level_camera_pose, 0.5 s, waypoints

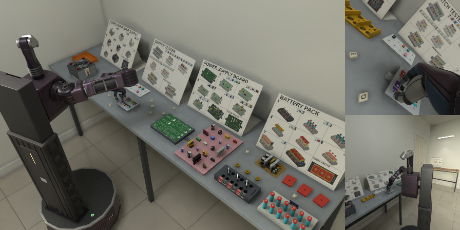R -404 1159 1590, -10 99 -8, 74 13 66, 11, tips 13 23 105, 13 57 105, 5 37 63, -8 34 55, -18 33 50. Base. Camera 1210, -4 64 77, 100 6 0
R399790648490599492574513566011t500500500i500500500m500500500r500500500l500500500 B500500500

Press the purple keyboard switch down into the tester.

R399793648490599492574513566011r500500499
